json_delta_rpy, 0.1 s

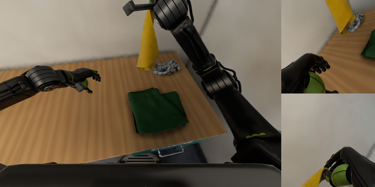R 626 -47 1249, 76 3 -64, 64 2 77, 0, tips 17 44 122, 20 58 125, 2 49 127, -13 47 122, -27 49 109. L 448 238 969, 16 -5 -99, -92 34 -17, 60, tips 15 -10 125, 21 -84 126, 4 -85 125, -12 -85 122, -27 -87 109. Base. Head 0 54. Camera 96 2 1388, 58 0 -81, 0 -100 0

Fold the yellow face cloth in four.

{}
